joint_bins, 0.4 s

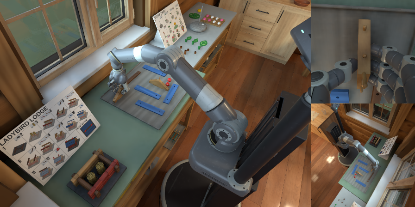R joints 8 57 0 63 -20 71 -27, 761 -97 54, 0 0 -100, 100 -1 0, 14, tips 0 -20 175, 30 18 178, 0 18 178, -30 18 178. Torso joints 729. Base. Camera 104 614 1025, 31 -58 -75, -85 -52 4

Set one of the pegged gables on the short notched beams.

121 107 131 147 127 129 127 0 128 128 128 128 128 128 128 128 128 128 128 128 128 128 128 128
